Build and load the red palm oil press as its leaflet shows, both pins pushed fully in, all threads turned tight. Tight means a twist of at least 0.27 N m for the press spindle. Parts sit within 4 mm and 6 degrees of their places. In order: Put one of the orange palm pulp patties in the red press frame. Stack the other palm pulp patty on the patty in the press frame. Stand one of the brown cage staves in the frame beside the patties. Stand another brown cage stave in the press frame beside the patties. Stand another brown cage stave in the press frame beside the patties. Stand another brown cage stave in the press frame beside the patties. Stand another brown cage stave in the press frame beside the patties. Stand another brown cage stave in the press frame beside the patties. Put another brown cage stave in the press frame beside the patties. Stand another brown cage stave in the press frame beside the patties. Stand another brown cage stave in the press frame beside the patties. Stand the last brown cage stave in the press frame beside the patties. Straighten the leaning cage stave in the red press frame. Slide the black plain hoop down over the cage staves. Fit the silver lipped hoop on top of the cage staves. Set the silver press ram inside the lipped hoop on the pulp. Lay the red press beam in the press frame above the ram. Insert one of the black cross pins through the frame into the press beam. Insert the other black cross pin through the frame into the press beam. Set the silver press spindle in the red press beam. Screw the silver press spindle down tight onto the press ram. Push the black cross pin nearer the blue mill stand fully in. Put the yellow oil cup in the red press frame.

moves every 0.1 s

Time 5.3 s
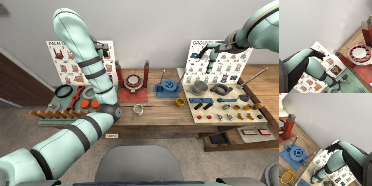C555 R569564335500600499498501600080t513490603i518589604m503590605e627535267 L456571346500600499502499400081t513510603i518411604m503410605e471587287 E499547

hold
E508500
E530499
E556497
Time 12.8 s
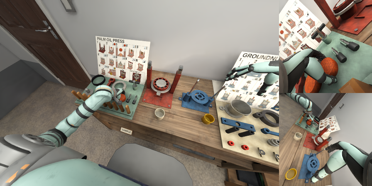C554 R591567306500600499432500573080t513490603i518589604m503590605e633546227 L462633337501600500471500404059t513496604i518425605m504425605e401607267 E518546

Lt500495500m500502500
Lt500487500i500508500m500504500
L500497499t501481498i500512499m500506499
L500488499t501485499i500510500
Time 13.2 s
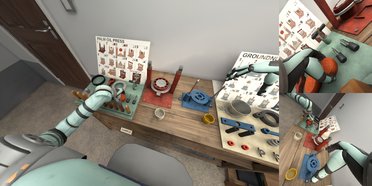C554 R591567306500600499432500573080t513490603i518589604m503590605e633546227 L462632337501600500471500404051t513491604i518428605m504428605e401607267 E518546

L501478500t501488499
L507475500t501492500i499506500m500503500
L516475499t500495500i499504500m500502500
L529477499t500496500i500503500m500501500
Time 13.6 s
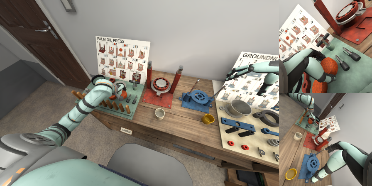C554 R591567306500600499432500573080t513490603i518589604m503590605e633546227 L468622337501600500471500404051t513492605i517428605m504428605e403606274 E518546

L540480500t500497500i500502500
L546484501t500498500
L548487500i500501500
L548488500m500501500
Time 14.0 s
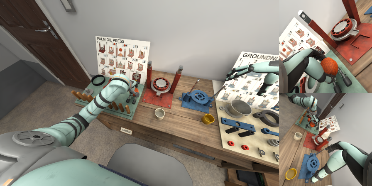C554 R591567306500600499432500573080t513490603i518589604m503590605e633546226 L488616338500600500471500404053t513493605i518428605m504428605e420609286 E518546

L548489502t501495500i500503500
R499498499 L548489504t501494500i500504500
L548490506t501493500i500505500m500502500
L546492513
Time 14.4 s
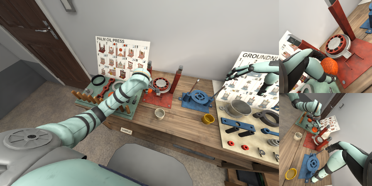C554 R591567306500600499432500573080t513490603i518589604m503590605e632546227 L510612341500600500471500404052t513493605i518428605m503428605e441607294 E518546

L543493520
L539495526t500494500i499504500
L534497530
L526499527t500495500
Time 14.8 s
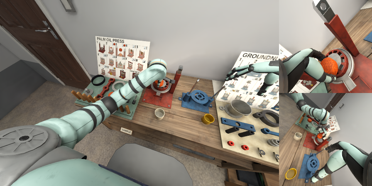C554 R590567306500600499432500573080t513490603i518589604m503590605e632546226 L527611353499600499471499404052t513492605i517428605m503428605e456598303 E518546

L517500521
L508499511
Li500504500
L498498500
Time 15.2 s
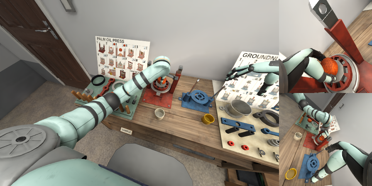C554 R590567306500600499432500573080t513490603i518589604m503590605e632546226 L531612358500600500471500404052t513493605i517428605m503428605e460594306 E518546

Lt500494500
L498499500
hold
hold
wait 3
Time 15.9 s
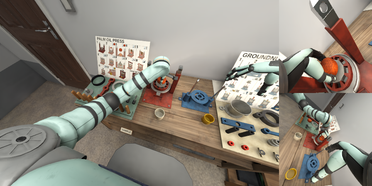C554 R590567306500600499432500573080t513490603i518589604m503590605e632546226 L531612358501600500471500404052t513493605i518428605m503428605e460594306 E518546

hold
hold
L498502499
L499506498
L499508498501500499500
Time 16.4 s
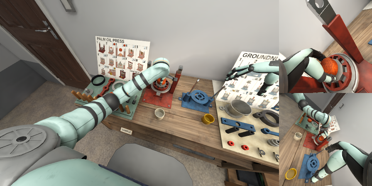C554 R590567306500600499432500573080t513490603i518589604m503590605e632546226 L531614357501600500471500404052t513493605i518428605m503428605e459594305 E518546

L499507498t499496500i500503500m500501500e495501501
L499503498t500499500i500501500
Lt500501500i500499500m500499500
Li500499500m500499500
Lt500502500i500498500m500498500
Lt500503500i500497500m500497500
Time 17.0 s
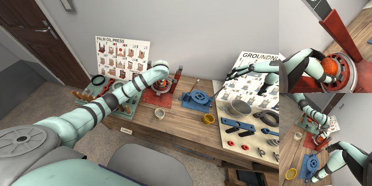C554 R590567306500600499432500573080t513490603i518589604m503590605e632546226 L531616357501600501471501404055t513494605i518426605m503426605e458595305 E518546

Lt500506500i500494500m500494500
Lt500506500
hold
hold
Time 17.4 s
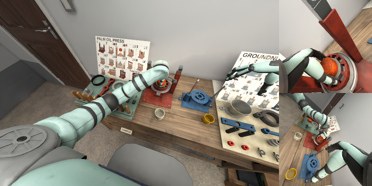C554 R590567306500600499432500573080t513490603i518589604m503590605e632546226 L531616357501600501471501404068t513501605i518421605m503421605e458595305 E518546

hold
hold
L498485499t500502500i500498500m500498500
L497473498
L493475492500497500500m500498500
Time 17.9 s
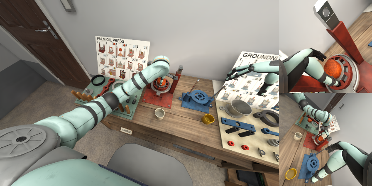C554 R590567306500600499432500573080t513490603i518589604m503590605e632546226 L530609356502600501472501404071t513503605i518419605m503419605e459594306 E518546

L487482484500493500500
L477490474499490500500e493514489
L467498467499489500500e485519485
L459505470500488501500e482525478
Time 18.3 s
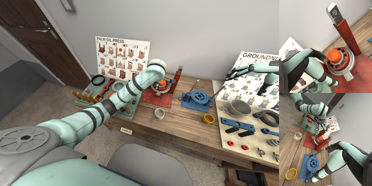C554 R590567306500600499432500573080t513490603i518589604m503590605e632546226 L519606345502600501486501401072t513503605i518419605m503419605e455600301 E518546

L454509477500488501500
L451511486499489501500
L448512494499489501500
L446513499499488501500
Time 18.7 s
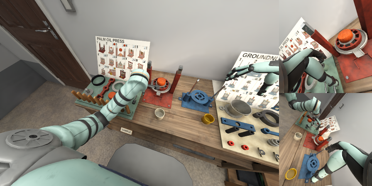C554 R590567306500600499432500573080t513490603i518589604m503590605e632546227 L497611340502600501503501400072t513503605i518419605m503419605e445611290 E518546

L446513501499489502500
L446512502499489502500
L446512503499489501500e462502486
L447513503500489501500
